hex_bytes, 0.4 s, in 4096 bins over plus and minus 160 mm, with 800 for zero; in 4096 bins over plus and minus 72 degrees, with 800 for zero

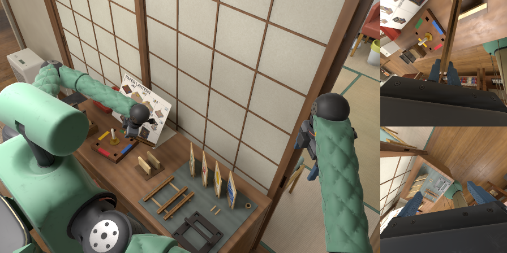R 374 712 569, 0 100 0, 9 0 -100, 110. L -267 1085 1009, -39 89 25, 4 29 -96, 17. Camera 1392, 3 71 70, 100 -4 0

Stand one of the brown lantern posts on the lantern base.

8007FE80080080080000066F3D2A418646E5945FFF
